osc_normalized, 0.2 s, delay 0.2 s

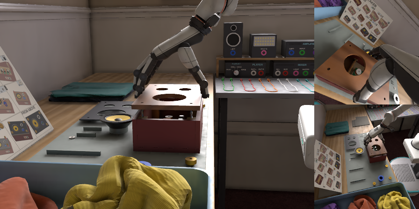R 531 -11 131, -1 1 -100, 99 15 -1, 136, tips 21 -27 169, 30 159 172, 6 158 173, -17 158 168, -40 150 144. Base. Camera 257 999 347, 29 -93 -23, -96 -29 -2

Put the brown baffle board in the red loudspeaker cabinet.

[0.005, 0.001, -0.033, 0.000, 0.000, 0.000, -1.00, 0.000, 0.000, 0.000, 0.000, 0.000, 0.000, 0.000, 0.000, 0.000, 0.000, 0.000, 0.000, 0.000, 0.000, 0.000, 0.000, 0.000, 0.000]
